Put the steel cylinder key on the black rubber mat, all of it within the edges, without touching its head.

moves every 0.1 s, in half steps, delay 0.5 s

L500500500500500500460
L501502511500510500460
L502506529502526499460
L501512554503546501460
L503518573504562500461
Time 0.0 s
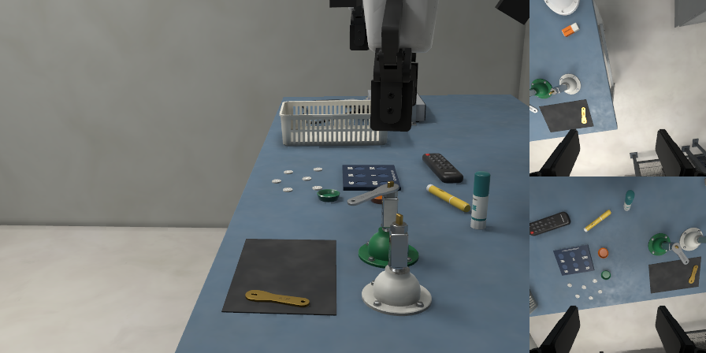C519 R541531505500600500472500404089e638468550 L527531377500600500472500404089e625467418

L503522587505572502500
L504524588504578500500
L503524587505576502500
L503526587505576502500
L504530588507576501500
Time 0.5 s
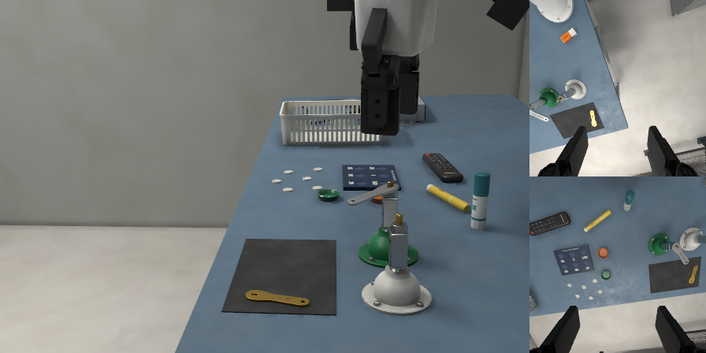C519 R541531505500600500472500404089e638468550 L527533383500600501453501412069e627467418

L503530587504578500500
L503532587504576500500
L503532587504576500500
L504536584507576501500
L503536582507576501500
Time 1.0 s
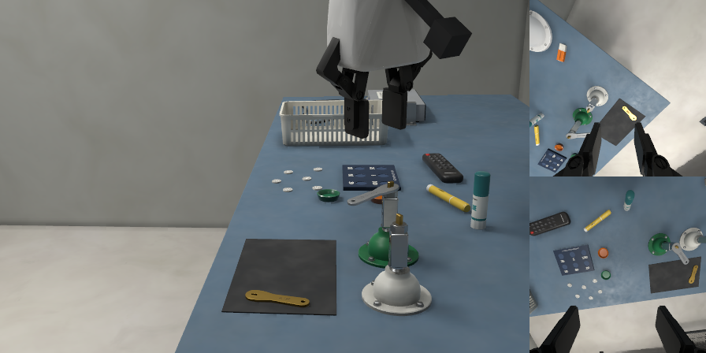C519 R541531505500600500472500404089e638468550 L527539404501600505410503456042e632468417

L503540582507578501500
L503540582505578502500
L504544580505578502500
L504548577505576502500
L504550568504570500500
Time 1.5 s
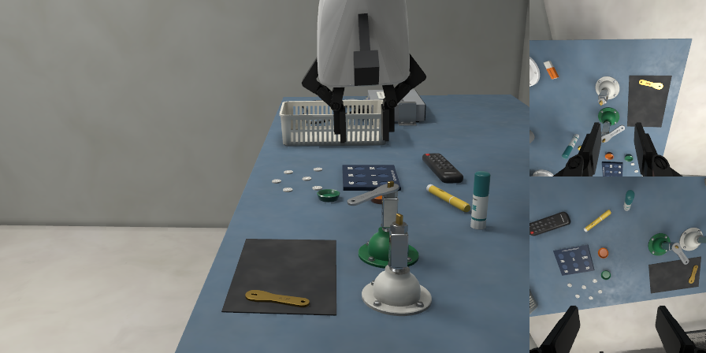C519 R541531505500600500472500404089e638468550 L528547424505600507402504519042e630466412

L505550556504560500500
L504546538503542501500
L506542524
L502528512501506502500
L500516504
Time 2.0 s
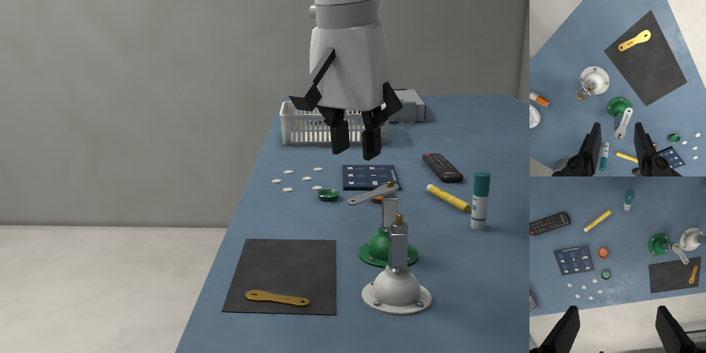C519 R541531505500600500472500404089e638468550 L529557443509599507433501574042e621465408

hold
hold
hold
L502516499
L503532501
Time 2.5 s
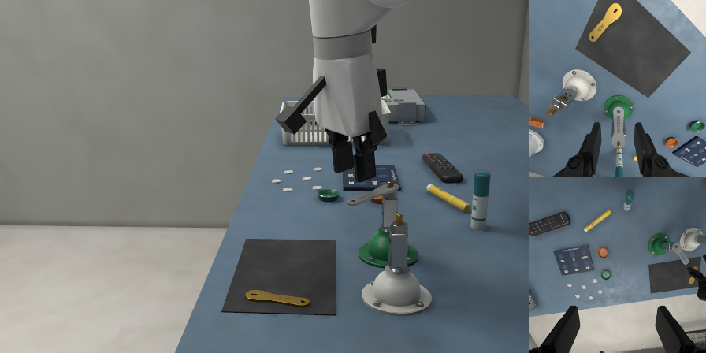C519 R541531505500600500472500404089e638468550 L529567451511599506453500588042e613464407

L506546503
L505542504
L504534503
L503524501
L501510502501500502500
hold
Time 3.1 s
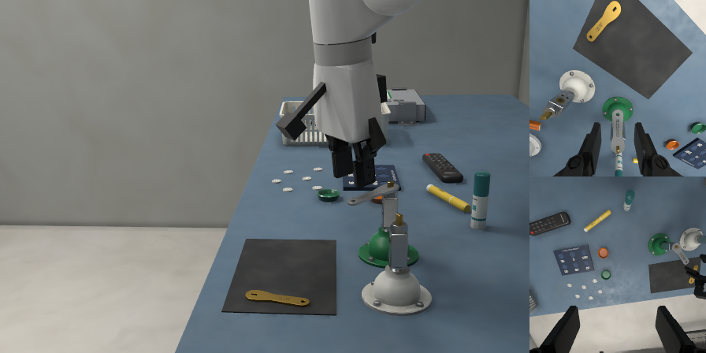C519 R541531505500600500472500404089e638468550 L530571451511599506453500588042e610464407

L500500500
hold
hold
L500500500500500500460
L500500500500500500460
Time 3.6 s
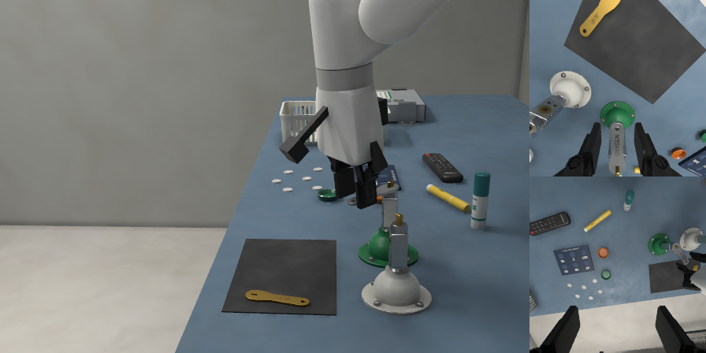C519 R541531505500600500472500404089e638468550 L530577452511599506453500588042e608465407

L500500500500500500460
L500500500500500500462
hold
hold
hold
hold
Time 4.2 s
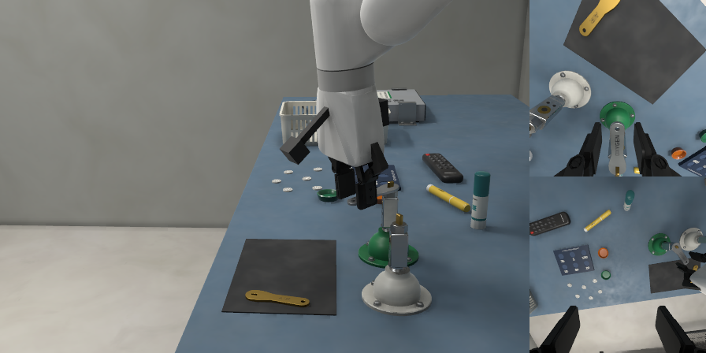C519 R541531505500600500472500404089e638468550 L530577452510599506453499588038e608465407

hold
hold
L499496498
L499494498
L499488498
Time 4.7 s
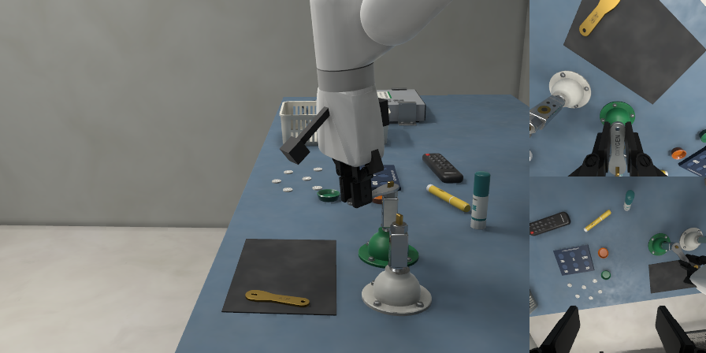C519 R541531505500600500472500404089e638468550 L530577452510599506453499588018e608465407

L498482501
L498474501
L500472500
L500480500
hold
hold
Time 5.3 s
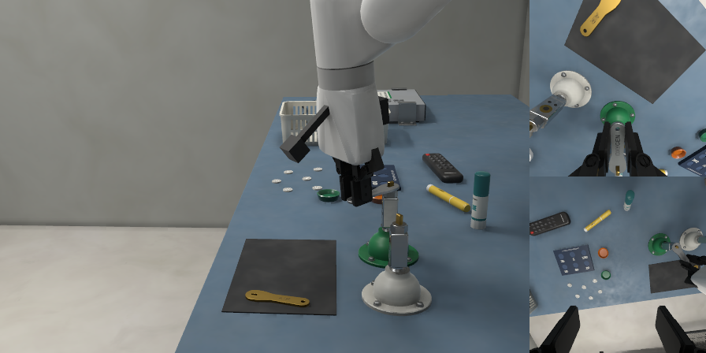C519 R541531505500600500472500404089e638468550 L530576451510599506453500588018e608465407

hold
L500486500497500506500
L496474500493500513500
L475476504494500514500
L447494507495500507500
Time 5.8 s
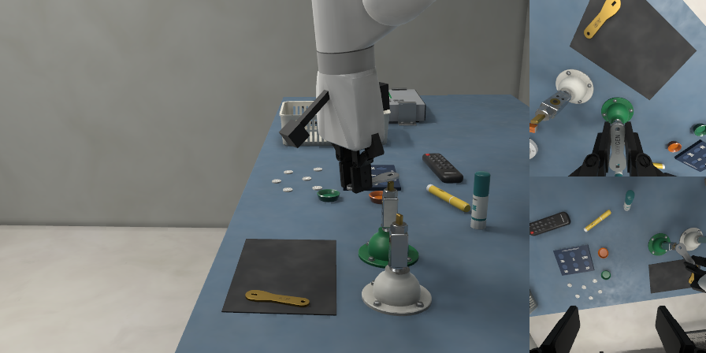C519 R541531505500600500472500404089e638468550 L530571451510599506453499588018e611464407

L419518509
L403536513498500501500
L404560510497500504500
L411576511e378538483
L427594512498500505500
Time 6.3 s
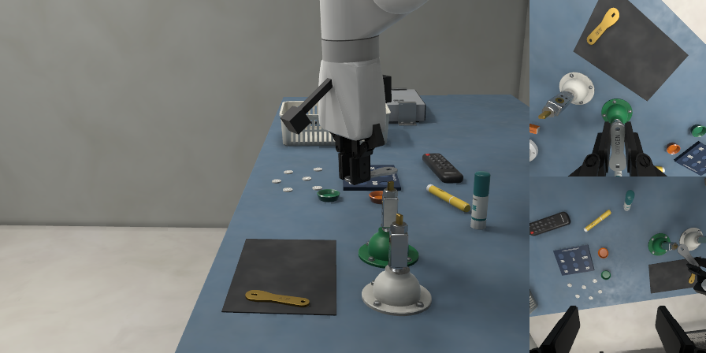C519 R541531505500600500472500404089e638468550 L529568452504600503453499588018e615464408

L439600509
L461594507
L475580504
L490558503
L496540502
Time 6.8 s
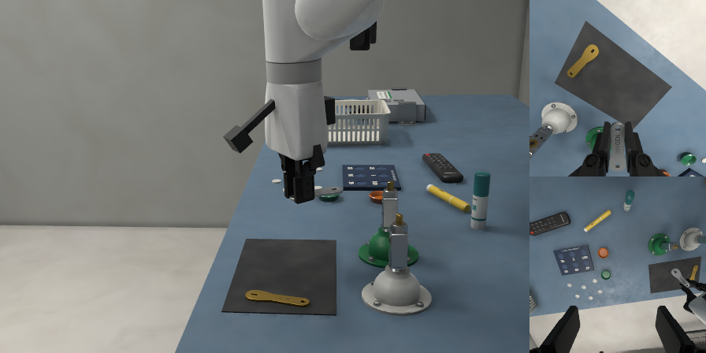C519 R541531505500600500472500404089e638468550 L508578454503600501453501588018e589469405

L500524500
L502514499
hold
hold
hold
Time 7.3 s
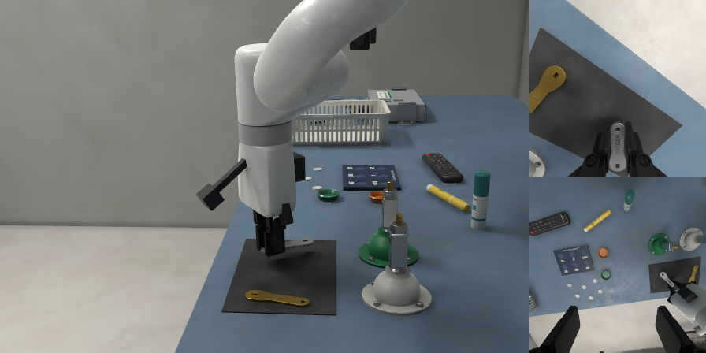C519 R541531505500600500472500404089e638468550 L499598455501600500453500588018e571479405

L500500500500500500518
hold
hold
L500500500
hold
hold
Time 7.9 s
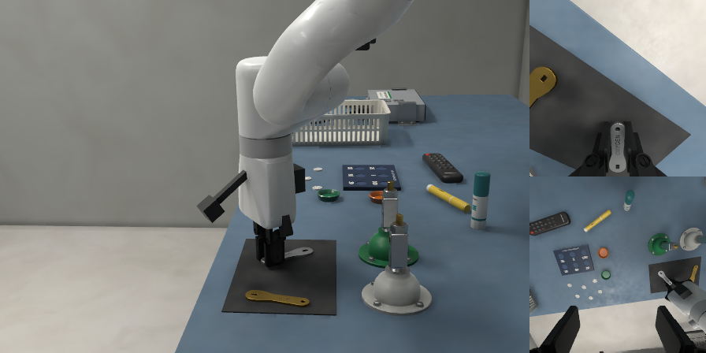C519 R541531505500600500472500404089e638468550 L499601455501600500453500588018e569480405

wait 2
L500486500
L500468500
L498434501
L500412500
L499394498
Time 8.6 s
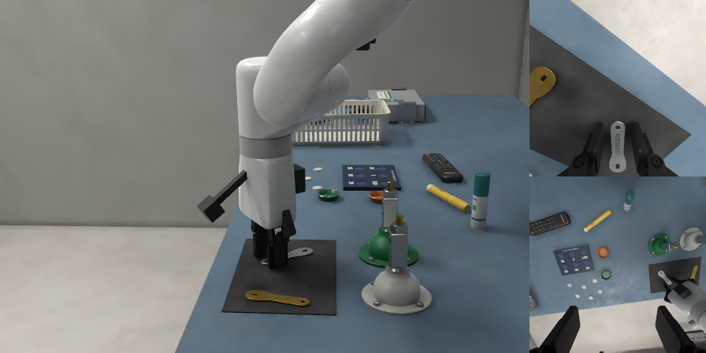C519 R541531505500600500472500404089e638468550 L499601455501600500453500588036e569480405

L500392500
L500406500
L500428500
L501462497
L499484498
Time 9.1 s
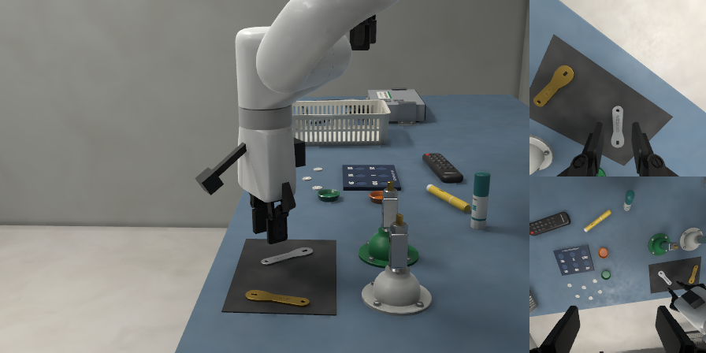C519 R541531505500600500472500404089e638468550 L499589455500600501453500588036e575476405

hold
hold
hold
hold
hold
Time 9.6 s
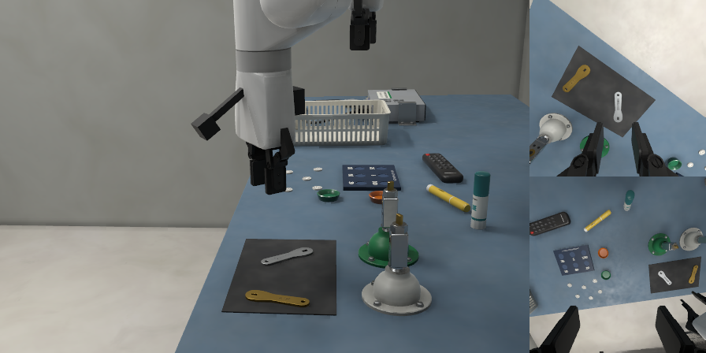C519 R541531505500600500472500404089e638468550 L499571455500600501453500588036e584471404

hold
hold
hold
hold
hold
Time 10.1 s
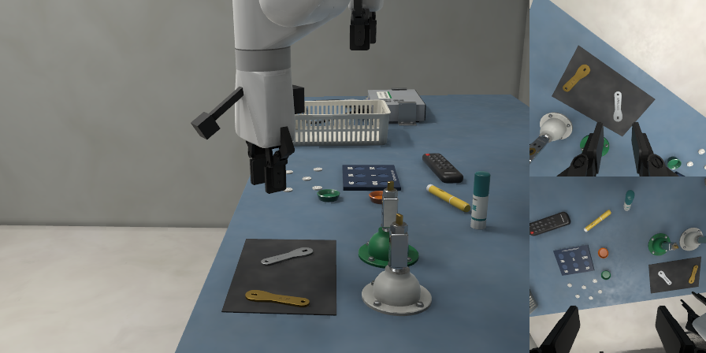C519 R541531505500600500472500404089e638468550 L499571455501600500453500588036e584471405

hold
hold
hold
hold
hold
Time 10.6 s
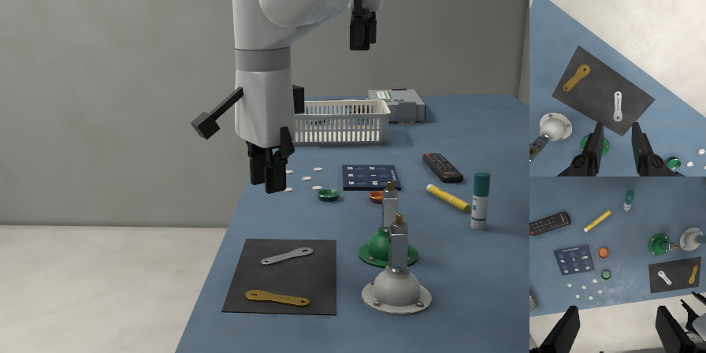C519 R541531505500600500472500404089e638468550 L499571455501600500453500588036e584471405

done
